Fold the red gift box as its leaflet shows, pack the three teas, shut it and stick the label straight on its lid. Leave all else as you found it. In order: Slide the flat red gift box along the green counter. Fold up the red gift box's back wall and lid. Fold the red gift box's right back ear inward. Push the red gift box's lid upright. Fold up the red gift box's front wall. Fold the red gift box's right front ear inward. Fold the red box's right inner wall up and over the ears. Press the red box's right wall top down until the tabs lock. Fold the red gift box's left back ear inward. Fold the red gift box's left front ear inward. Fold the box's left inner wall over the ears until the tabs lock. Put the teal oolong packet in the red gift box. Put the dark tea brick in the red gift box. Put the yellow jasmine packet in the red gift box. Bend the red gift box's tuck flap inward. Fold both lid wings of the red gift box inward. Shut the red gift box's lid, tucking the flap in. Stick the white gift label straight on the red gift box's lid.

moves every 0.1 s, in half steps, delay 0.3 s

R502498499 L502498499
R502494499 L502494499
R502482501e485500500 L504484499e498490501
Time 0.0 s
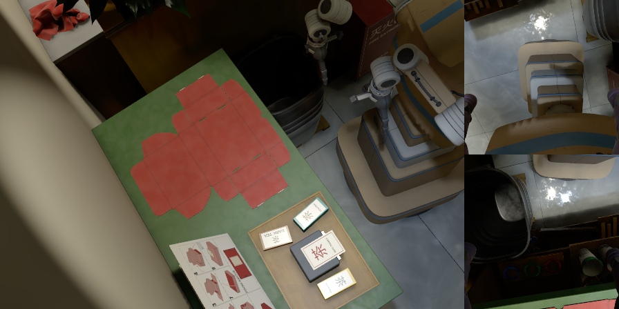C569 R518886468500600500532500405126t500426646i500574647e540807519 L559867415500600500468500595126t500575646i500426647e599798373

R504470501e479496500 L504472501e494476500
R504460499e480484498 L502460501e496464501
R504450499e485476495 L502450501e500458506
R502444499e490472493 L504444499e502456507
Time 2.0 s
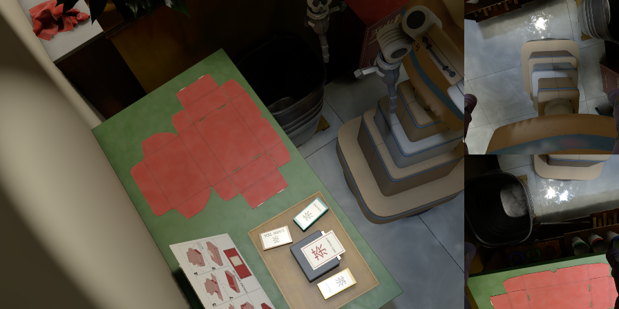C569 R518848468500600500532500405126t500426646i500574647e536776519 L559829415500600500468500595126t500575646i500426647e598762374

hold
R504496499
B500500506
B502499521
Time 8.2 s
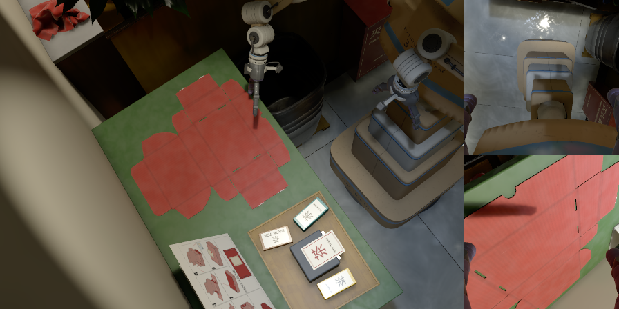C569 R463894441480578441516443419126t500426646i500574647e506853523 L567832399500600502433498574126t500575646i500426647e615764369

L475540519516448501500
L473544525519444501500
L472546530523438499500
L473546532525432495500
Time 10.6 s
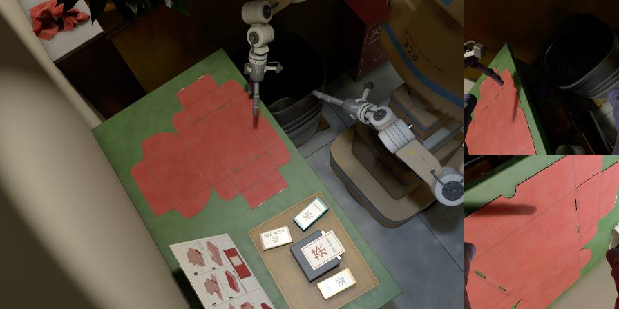C569 R463894441480578441516443419126t500426646i500574647e506853523 L530876431446556562579559516126t500575646i500426647e603854349

L501520484533462474500
L502518487526468476500
L504514491520474482500
L503508492515482489500
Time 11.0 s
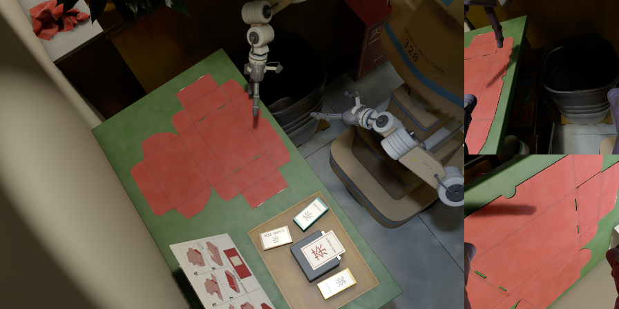C569 R463894441480578441516443419126t500426646i500574647e506853523 L528882427437553557575523562126t500575646i500426647e609865352

L503504495509490494500
hold
L504498501500498500500
hold
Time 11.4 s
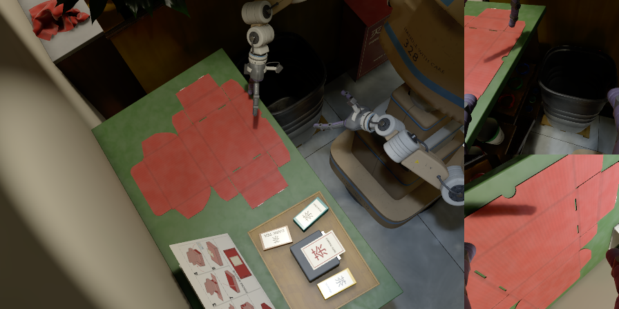C569 R463894441480578441516443419126t500426646i500574647e506853523 L528886425434553553563502578126t500575646i500426647e612869353

hold
L503496499
hold
hold
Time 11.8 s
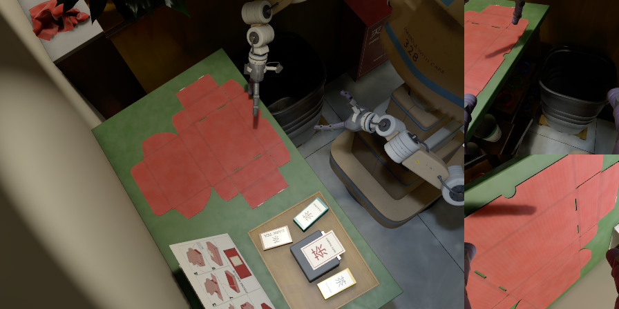C569 R463894441480578441516443419126t500426646i500574647e506853523 L528887424433553552561500579126t500575646i500426647e613870354

L506494499
hold
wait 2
B502499501
B508496504
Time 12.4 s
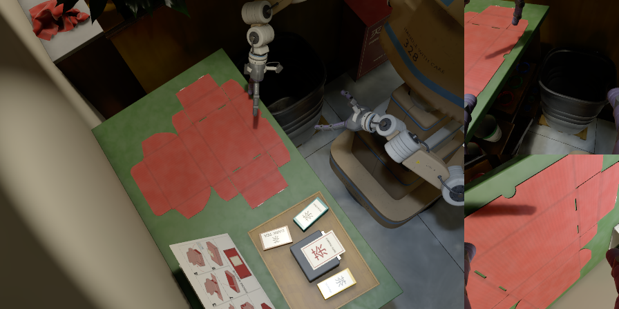C569 R463894441480578441516443419126t500426646i500574647e506853523 L528886424433553552561500579126t500575646i500426647e612870353

B517491508
B526486511
B532483514
B537481516
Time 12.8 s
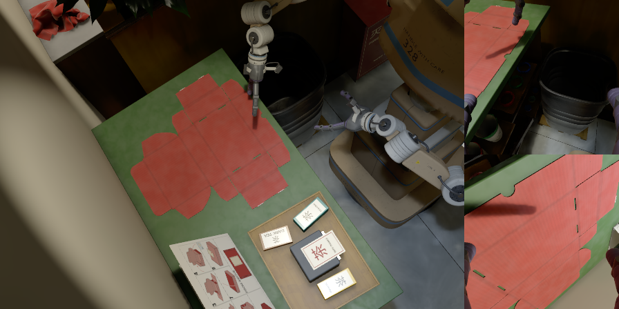C569 R462894440481578441517443420126t500426646i500574647e504853522 L527886424433553551561500579126t500575646i500426647e611870353

B540480517
B541479517
B537480516
B533482514
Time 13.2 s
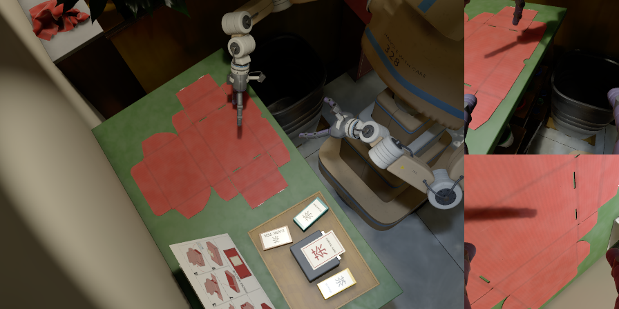C569 R449894433483578440519443420126t500426646i500574647e487853515 L515886419431553549558500581126t500575646i500426647e601870351

B528486512
L506496499 B520490509
B511494505
hold
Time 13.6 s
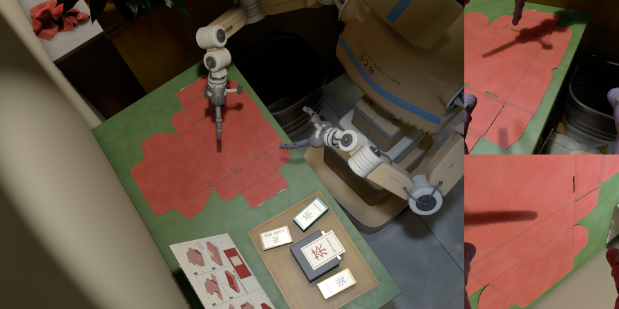C569 R430894420486578439523443421126t500426646i500574647e466853507 L496886410429553545554500584126t500575646i500426647e587870347

hold
hold
hold
hold
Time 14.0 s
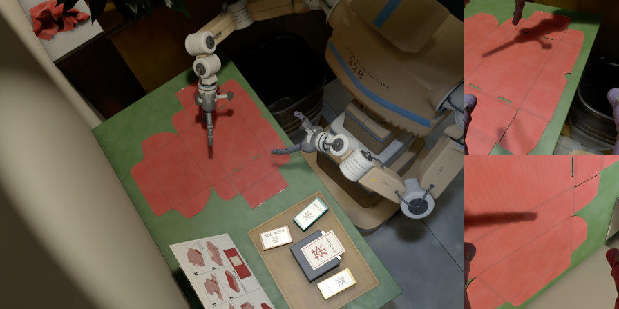C569 R425894416487578439525443422126t500426646i500574647e459853503 L491886407428553544552500585126t500575646i500426647e583870346

hold
hold
hold
Rt500506503i500497501
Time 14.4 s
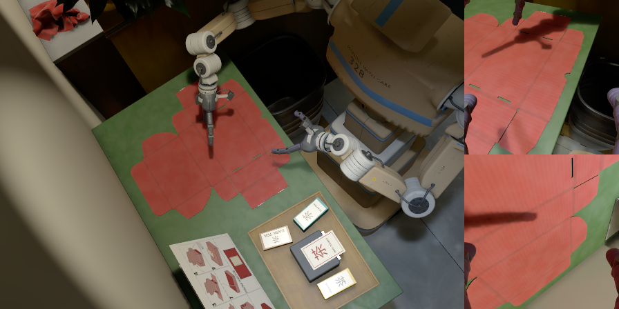C569 R425894416487578439525443422126t500426646i500574647e459853503 L491886407428553544552500585126t500575646i500426647e583870346

Rt500528509i500484506
Rt500561509i500462510
Rt500584495i500450509
Rt500587473i500454504
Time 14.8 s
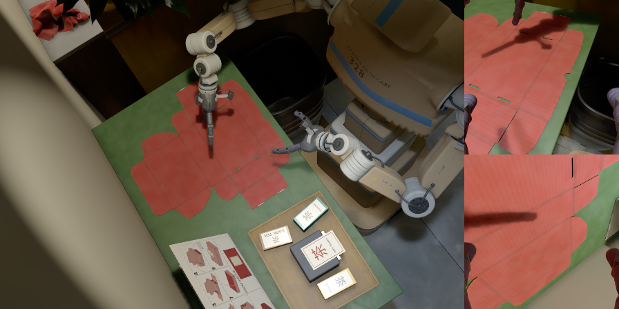C569 R425894416487578439525443422126t500427647i500573647e459853503 L491886407428553544552500585126t500575646i500426647e583870346

Rt500556473i500471500
hold
Ri500484499
Rt500515488
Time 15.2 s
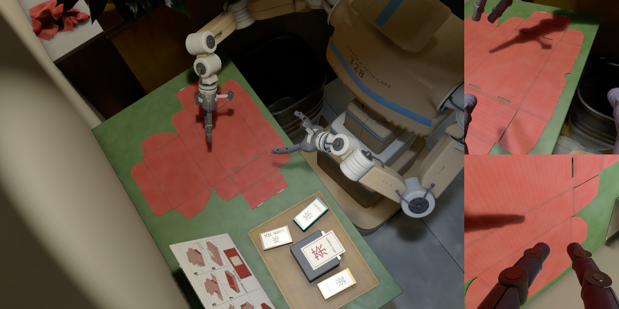C569 R425894416487578439525443422000t500515647i500528658e459853503 L491886407428553544552500585126t500575646i500426647e583870346

Rt500516487i500484499 E495508
Rt500515486i500483499 E484527
E471549
Ri500485500 E466558
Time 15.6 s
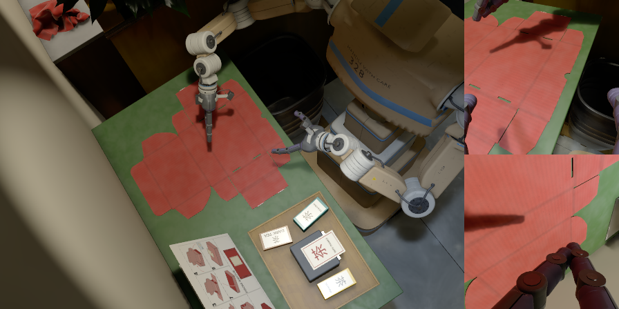C569 R425894416487578439525443422000t500523643i500534658e459853503 L491886407428553544552500585126t500575646i500426647e583870346

Rt500516485i500484499 E473545
Rt500515485i500486500
Rt500516483i500485499
Rt500513486i500487500
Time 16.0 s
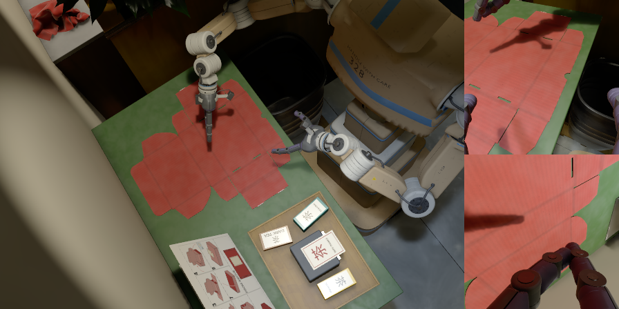C569 R425894416487578439525443422000t500523642i500533658e459853503 L491886407428553544552500585126t500575646i500426647e583870346

Rt500511487i500486500
Rt500515484i500487500
Rt500514486i500488500
R504500500t500514487 Lt500497500i500504500
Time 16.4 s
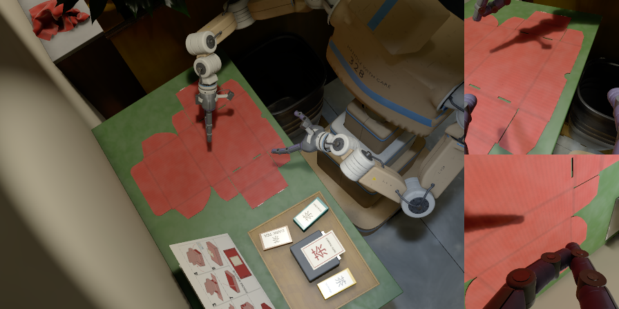C569 R425894416487578439525443422000t500523641i500533658e459853503 L491886407428553544552500585126t500575646i500426647e583870346

R516532505500494500500t500513487i500490500e505506515 L505500496t500488500i500512500
R530572509499488502500t500513488e515520528 L510502492t500488500i500512500
R533588511499488502500t500513487 L513504491t500490500i500511500
R529580511501492503500t500512488i500491500 L512504489t500493500i500511500
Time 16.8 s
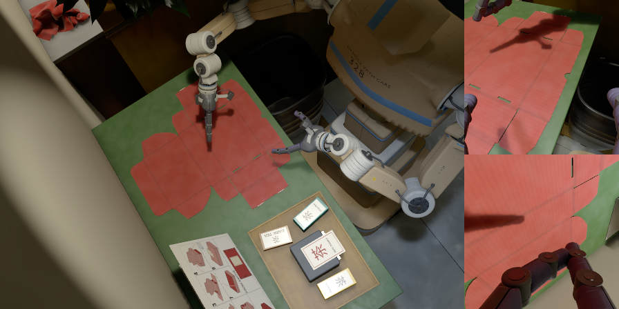C569 R425894416487578439525443422000t500521641i500533658e459853503 L491886407428553544552500585126t500574646i500427647e583870346

R520568506501494503500t500512489i500492500 L512504489t500495500i500511500
R509556501t500513488 L512502489t500495500i500511500
R503542499t500512489 L512504489t500494500i500511500
R502526501 L511504490t500493500i500511500
